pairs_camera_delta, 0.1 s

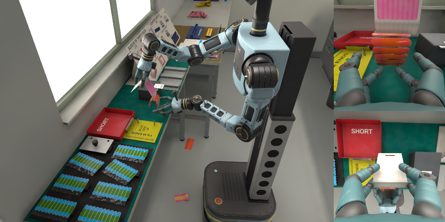R -133 -160 1329, -27 73 63, 21 -59 78, 38, tips 18 -27 131, 19 27 131, -19 40 131, -19 -37 132. L -43 -22 1396, -94 10 33, 21 -59 78, 107, tips 19 57 131, 19 -66 131, -19 -20 131, -19 20 131. Base. Camera 1675, -3 -80 -60

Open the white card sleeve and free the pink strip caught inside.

R: position x=+2 y=-7 z=-5 rotation rx=+0.1 ry=+0.1 rz=-0.1 grip=+1 thumb thumb_x=+0 thumb_y=+0 thumb_z=+0 index index_x=+0 index_y=+0 index_z=+0 middle middle_x=+0 middle_y=-8 middle_z=+0 ring ring_x=+0 ring_y=+10 ring_z=-1 | L: position x=+0 y=+0 z=+0 grip=-1 thumb thumb_x=+0 thumb_y=+0 thumb_z=+0 index index_x=+0 index_y=+1 index_z=+0 middle middle_x=+0 middle_y=+0 middle_z=+0 ring ring_x=+0 ring_y=+1 ring_z=+0 | base forward=+0 left=+0 turn_left=+0.0
